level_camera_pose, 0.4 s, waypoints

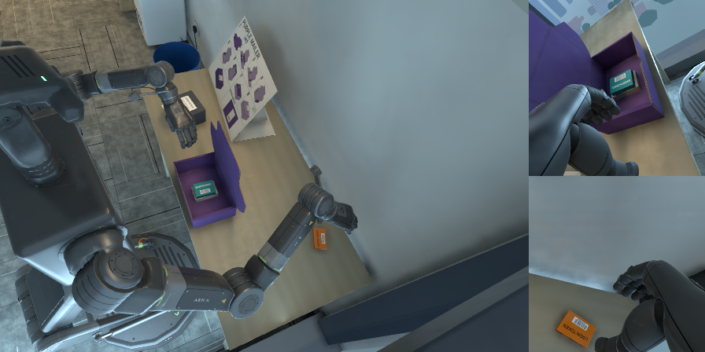R 349 917 392, 4 100 2, 100 -4 5, 67, tips 15 6 125, 21 88 126, 4 88 125, -13 89 121, -27 89 109. L -166 947 688, 0 100 0, -60 0 80, 67, tips 15 -6 124, 21 -88 125, 4 -88 126, -12 -89 122, -27 -89 109. Base. Camera 1862, 12 86 50, 99 -14 0
R587729348504600502600496505067t500500500i500500500m500500500r500500500l500500500 L458737422500600500440500580067t500500500i500500500m500500500r500500500l500500500 B500500500

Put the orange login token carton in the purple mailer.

R588759346500600501600500497067m500501500l500502500 Lt501500500l500498500
